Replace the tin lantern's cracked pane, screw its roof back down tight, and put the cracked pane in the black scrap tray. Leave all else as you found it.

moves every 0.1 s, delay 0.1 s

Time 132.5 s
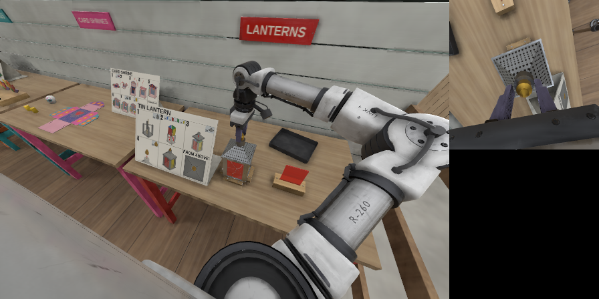C545 R519597363501600500449500414037e577542295

R500500501500500501463
R500500500
hold
hold
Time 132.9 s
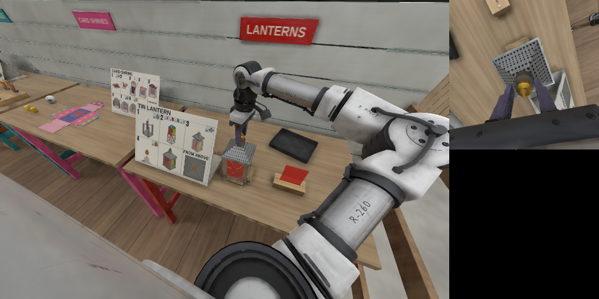C545 R519597363500600500447500415037e577542294

hold
hold
hold
hold
R500500500500478500500
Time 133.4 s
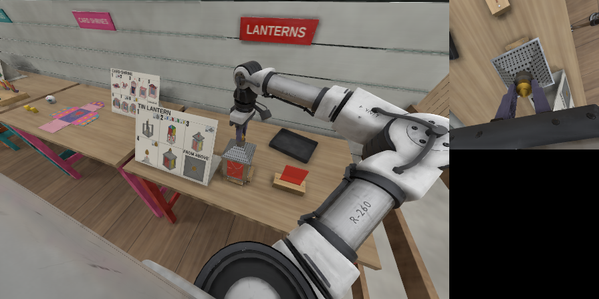C545 R519597363500600500447500415026e578542294

R500500500500457499500
R500499500500445499500e504519507
R500499500500444499500
R500499500500444500500
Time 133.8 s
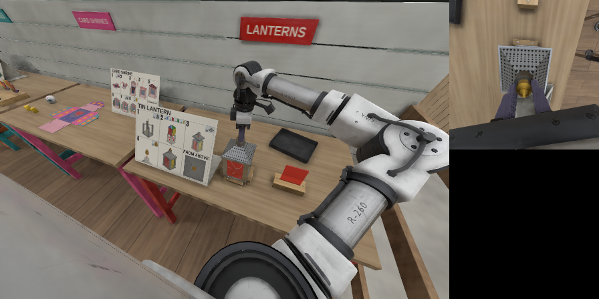C546 R519597363500600500501500400026e579547296

R500499500500444500500
R500499500500444500500
R500499500501444500500
R500499500501444500500e500503501
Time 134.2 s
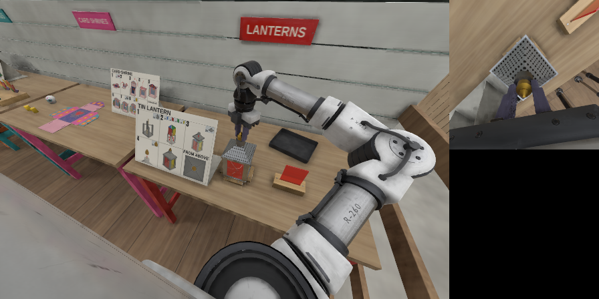C546 R519597363500600499571500430026e579553298

R500499500501444500500
R500499500501444500500
R500499500501444500500e500496498
R500498500501444500500
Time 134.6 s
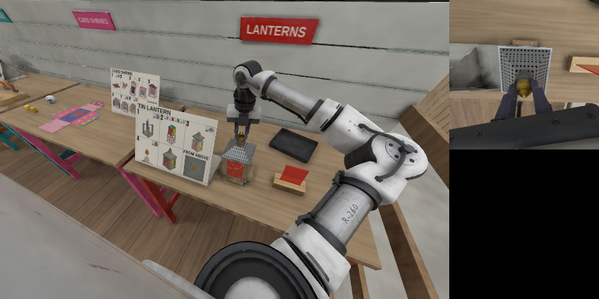C546 R519596363500600500600500500026e580556299

R500498500501445500500
R500498500500444500500e500502501
R500498500500444500500e500494498
R500498500501444500500
